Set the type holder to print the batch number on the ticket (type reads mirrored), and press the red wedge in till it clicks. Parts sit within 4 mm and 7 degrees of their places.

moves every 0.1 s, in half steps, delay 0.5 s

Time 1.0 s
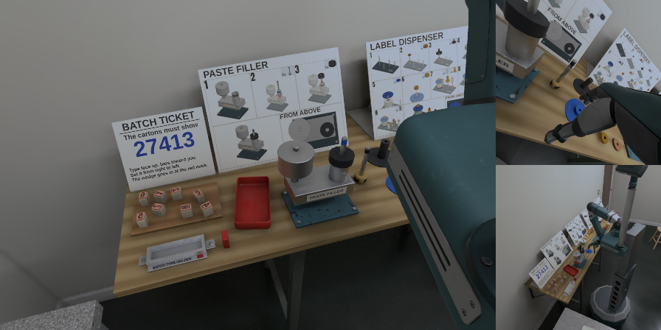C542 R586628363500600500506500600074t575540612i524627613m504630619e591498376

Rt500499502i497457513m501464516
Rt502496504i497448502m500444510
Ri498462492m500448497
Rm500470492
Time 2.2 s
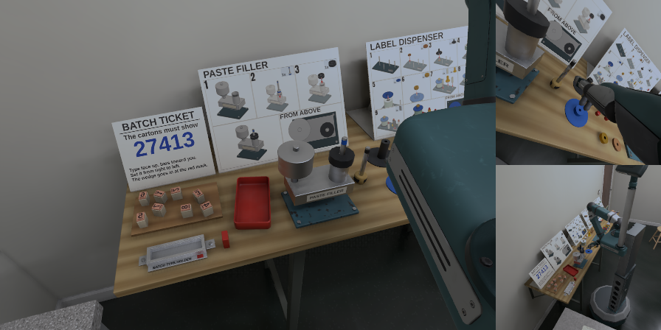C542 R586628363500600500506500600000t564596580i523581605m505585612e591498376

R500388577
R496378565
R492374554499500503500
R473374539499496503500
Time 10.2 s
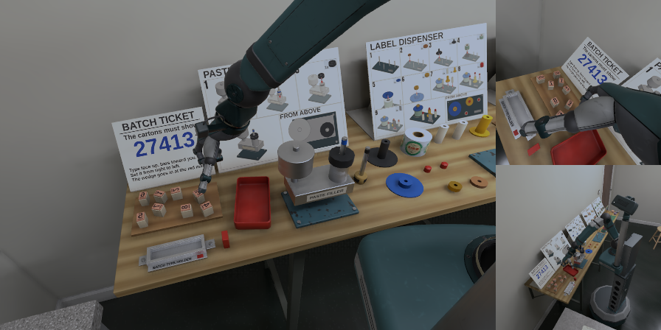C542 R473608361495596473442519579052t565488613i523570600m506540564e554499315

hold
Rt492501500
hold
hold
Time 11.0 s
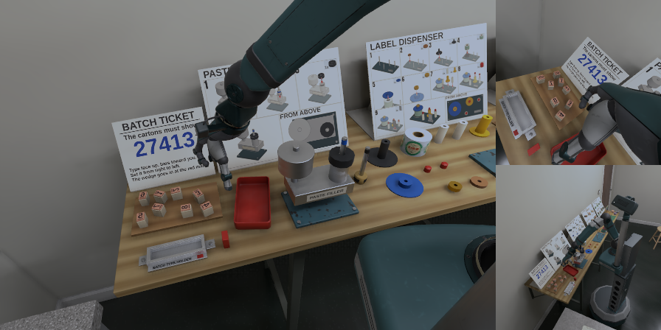C542 R473608361495596473442519579053t516488623i523570600m506540564e554499315

R419558545475520475500
R419558545477520474500
R423554543480520474500
R430550539483518477500
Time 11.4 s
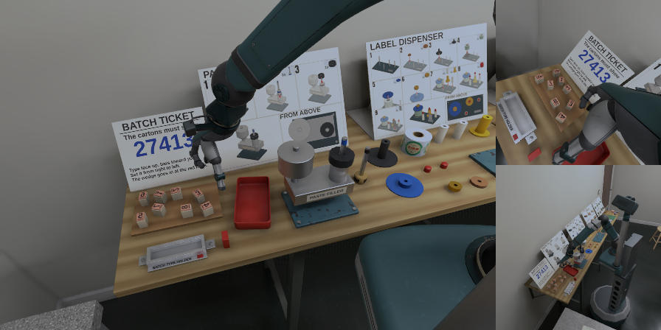C542 R466612365500594465449530580052t516488623i523570600m506540564e545506321

R445540529486516482500
R461528520492512489500
R479512511497506495500
hold
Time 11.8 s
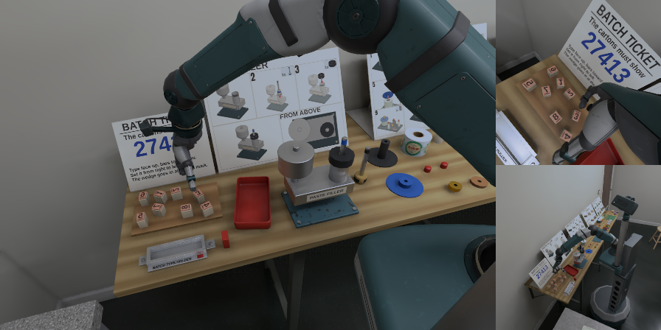C542 R451624373511585449468552579052t516488623i523570600m506540564e526530333

R498498501500500500500
hold
hold
hold
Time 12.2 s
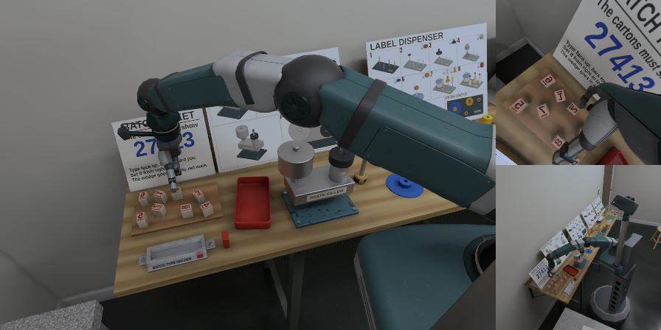C542 R442630377515580441481561577052t516488623i523570600m506540564e517554339

hold
hold
hold
R502518499501498502500
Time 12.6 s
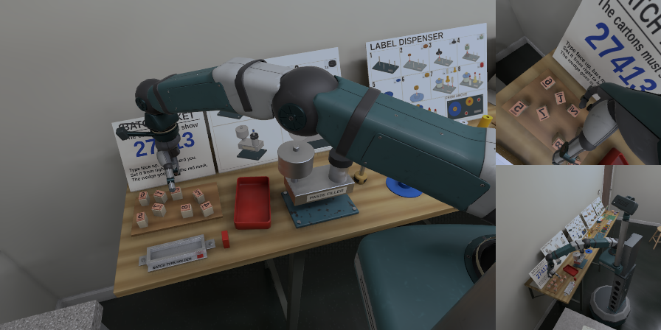C542 R442630377515580441481561577052t516488623i523570600m506540564e517555339

R502534499501496502500
R502538499
R500528500
R502522499
R501518497
R501512497
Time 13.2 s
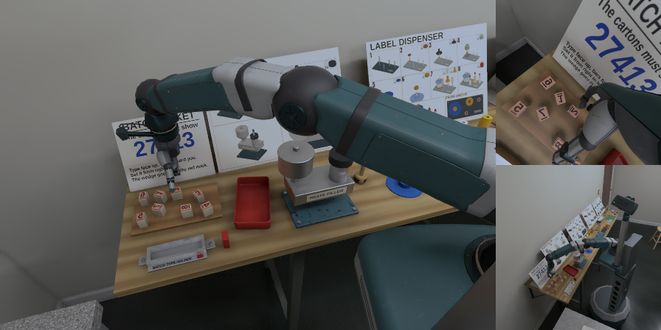C542 R442633377515580442480560577052t516488623i523570600m506540564e517555339

hold
hold
hold
Rt499511502
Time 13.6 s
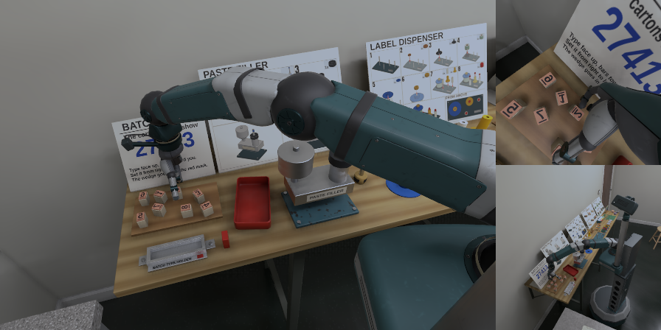C542 R442638377516580442479560577052t516488623i523570600m506540564e516557339

Rt499526502
Rt498536503
Rt501542500
Rt502535497
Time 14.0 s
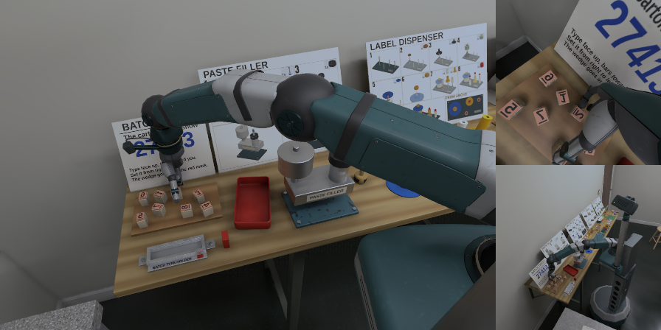C542 R442639377516580442479560577052t516488623i523570600m506540564e516557339

Rt503525496
Rt502512497
Rt500503500
Rt499496501
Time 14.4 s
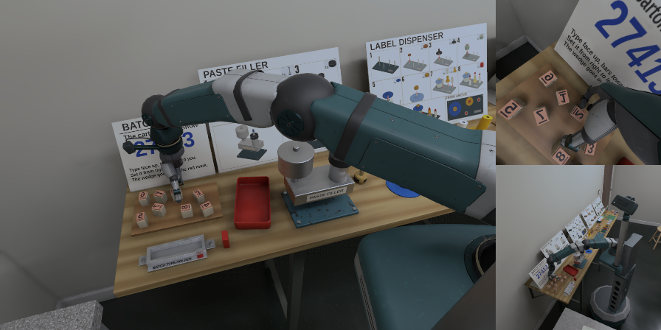C542 R442639377516580442479560577017t514523626i523570600m506540564e516557339

Rt499489501
Rt500494500
Rt501507498
Rt502516495
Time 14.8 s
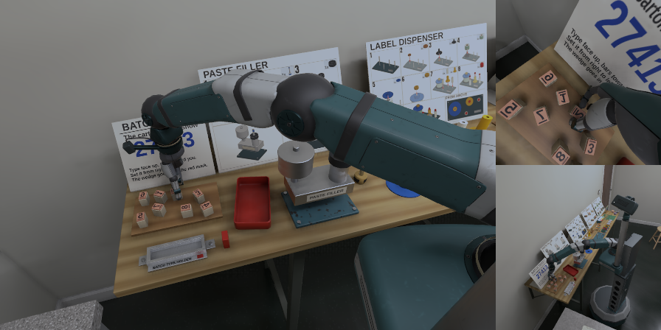C542 R442639377516580442479560577000t516544623i523570600m506541564e516557339

Rt503516494
Rt502511495
hold
Rt502509495
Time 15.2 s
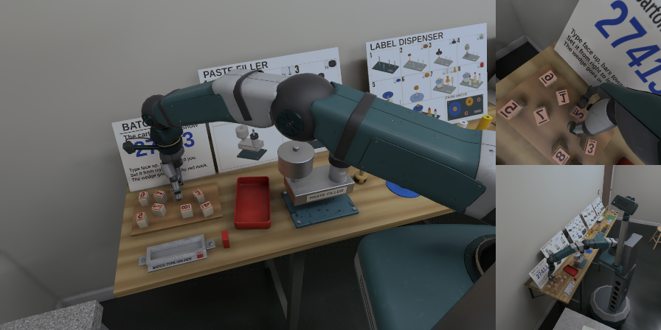C542 R442639377516580442479560577002t516539624i523570600m506540564e516557339

Rt502509495
Rt502510495
R500496500t503512494
R500470500t503514493
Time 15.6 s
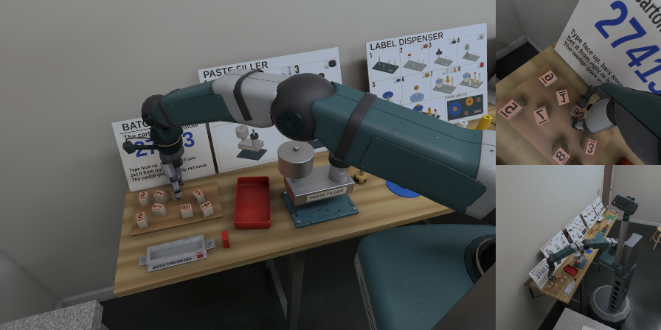C542 R442639377516580442479560577000t516547621i523572599m506540564e516557339

R500442500500496500500
R505440502499474498500
R508460503499452498500
R508492503498450496500
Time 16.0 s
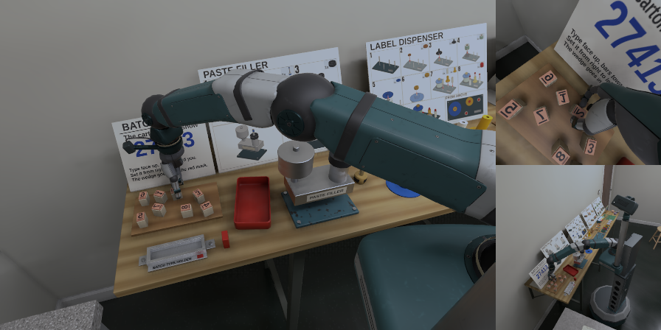C542 R442639377516580442479560577000t516547621i523572599m506540564e516557339

R504510500499462498500
R502512499499480498500
hold
hold
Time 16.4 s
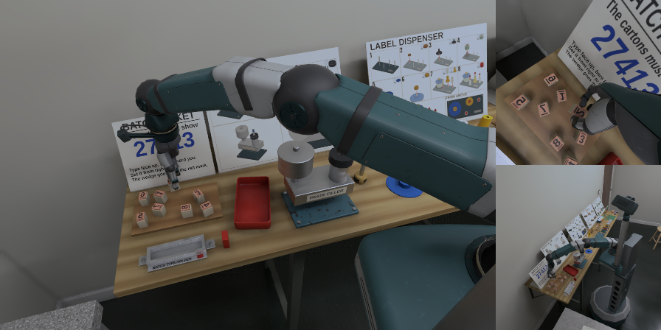C542 R444629377526580445467560572000t517548621i523573599m506540564e517555339

R503500501500500500500
hold
hold
R500498500
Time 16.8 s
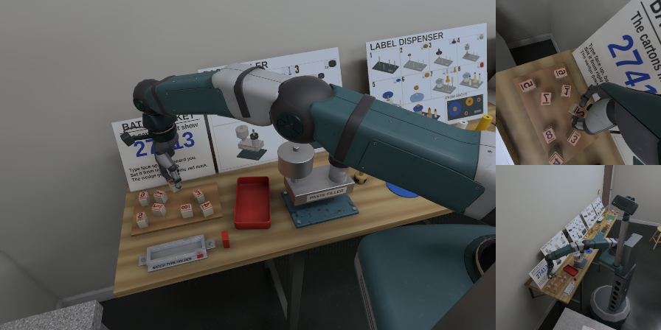C542 R444631378536579450455562565000t517548621i523573599m506540564e516559339

hold
hold
R500500500
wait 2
R500518500500496500500
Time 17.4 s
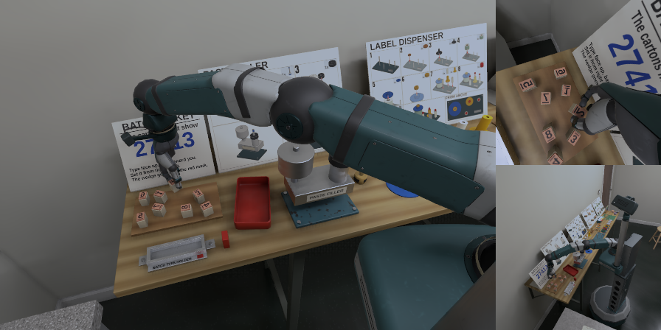C542 R445630378536579450455562565000t517548621i523573599m506540564e516559339

R501534502500492500500
R501538502
R501526502
R502520499
R500514500
hold
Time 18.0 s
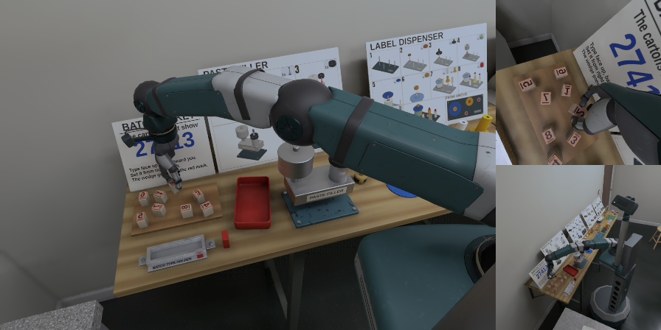C542 R445635378538579451453562563000t517548621i523573599m506540564e515561339

R500502500
hold
hold
Rt507492503i500499500
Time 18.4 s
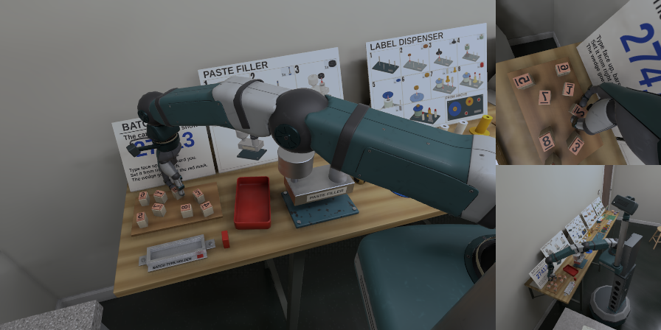C542 R445639378538579451453562563000t517548621i523573599m506540564e515564340

Rt514469504
Rt514465503
Rt509453500i500501500
Rt494462498
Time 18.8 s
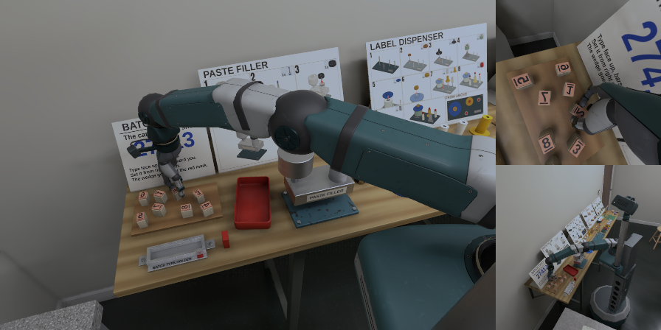C542 R445639378538579451453562563000t517548621i523573599m506540564e515564340

Rt487474498
Rt487489498
Rt492498499
hold
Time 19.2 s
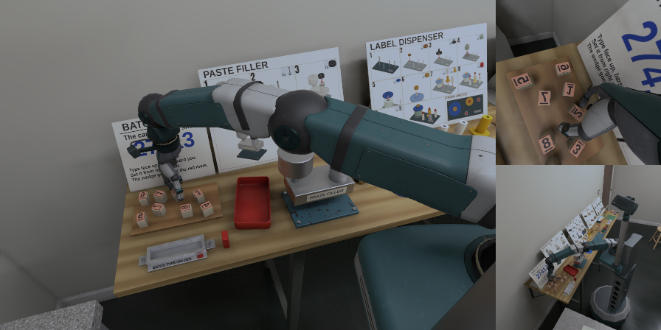C542 R445639378538579451453562563029t531512625i523572599m506540564e515564340

Rt498500500
Rt499500500
hold
R500496500
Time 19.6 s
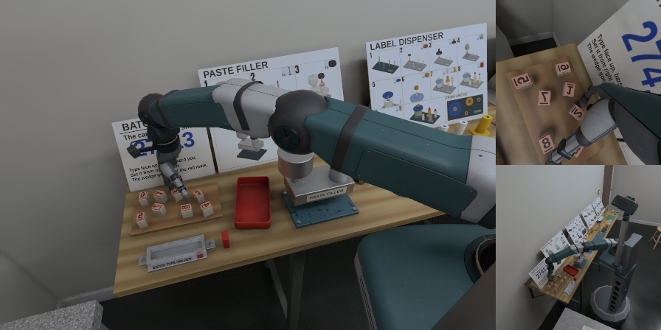C542 R445639378538579451453562563055t517487623i523573599m506540564e515564340

R500472500
R500450500501504502500
R500444500501524502500
R500458500500548500500
R499478503500566500500
R501494502500574500500
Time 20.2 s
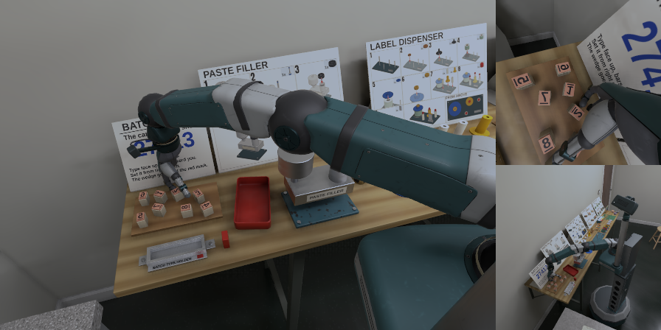C542 R445638378538579451453562563054t516488623i523573599m506540564e515563340

R500500500501580502500
R499502498501580502500
R498504496500580500500
R500504496500578500500
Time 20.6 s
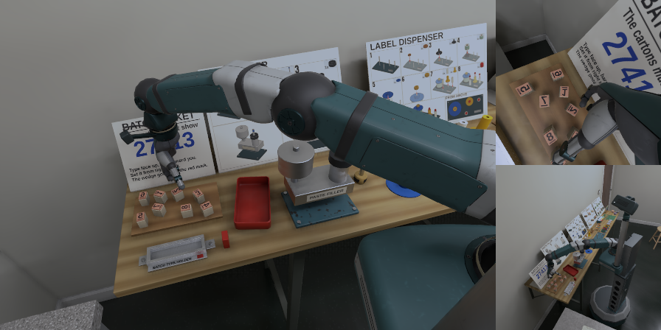C542 R444629378525579444468561572054t516488623i523573599m506540564e517554339

R500502496501576502500
R498500496501572502500
R497502495500558500500
R498502496500540500500
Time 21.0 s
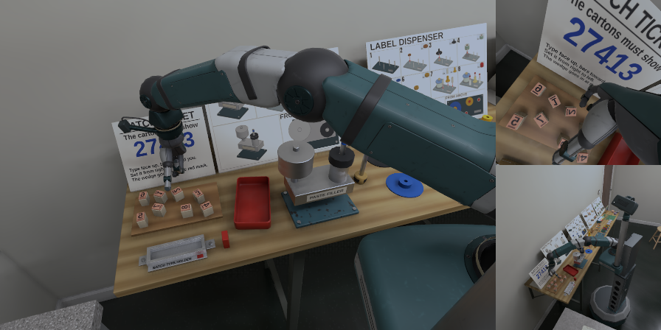C542 R442629377492580440511560579054t516488623i523573599m506540564e519546338

R499502498500520500500
hold
hold
R500500500500500500500
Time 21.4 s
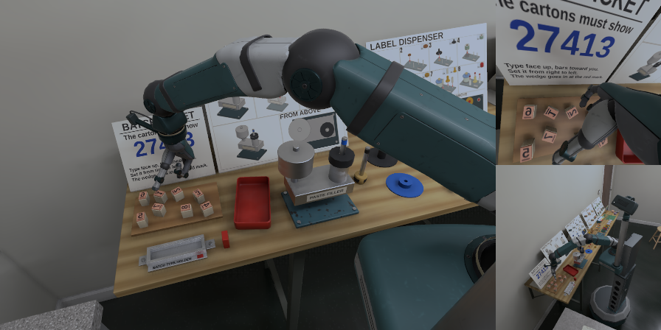C542 R441629377463580453549560563054t516488623i523573599m506540564e520541336

hold
hold
R499518498500508500500
R498536496500516500500
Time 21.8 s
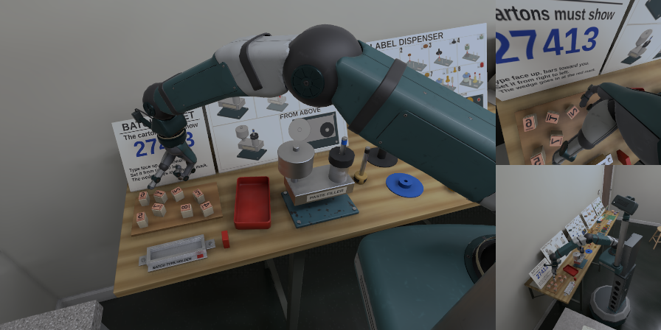C542 R440630377457580458557560556054t516488623i523573599m506540564e520541335

R498540496500514500500
R499528498
R501520497
R501518497
R499514498
hold
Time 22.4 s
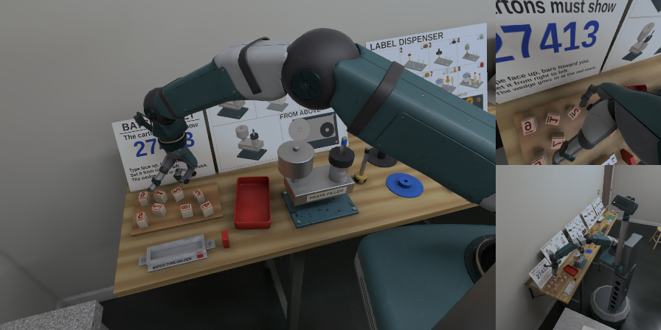C542 R440635377454580461561560552054t516488623i523573599m506540564e519543335

hold
hold
hold
Rt500511502
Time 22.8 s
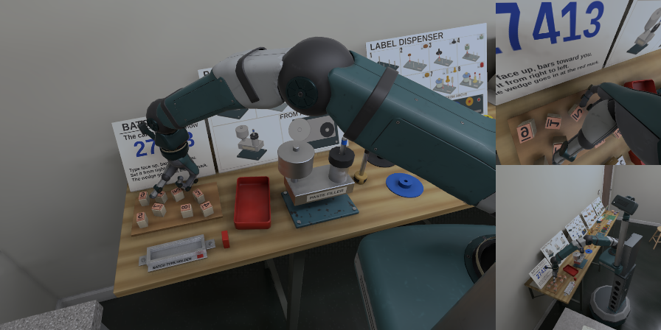C542 R440639376453580462561560551054t516488623i523573599m506540564e518545336

Rt499525502
Rt498535503
Rt500542500
Rt502536497
Rt503525496
